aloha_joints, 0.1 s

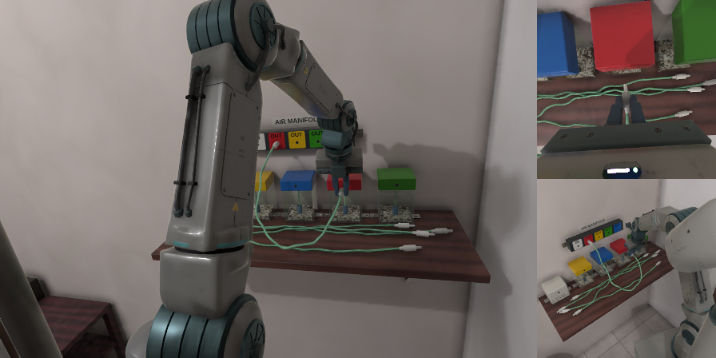R joints -16 21 -13 103 15 40 -26, 605 75 131, 29 12 -95, 35 -94 -1, 13. Torso joints 451. Camera -108 -260 459, 73 59 -33, 59 -80 -12
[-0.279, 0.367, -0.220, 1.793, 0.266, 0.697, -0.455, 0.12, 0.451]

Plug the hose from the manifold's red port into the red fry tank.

[-0.282, 0.380, -0.221, 1.780, 0.265, 0.698, -0.452, 0.00, 0.451]
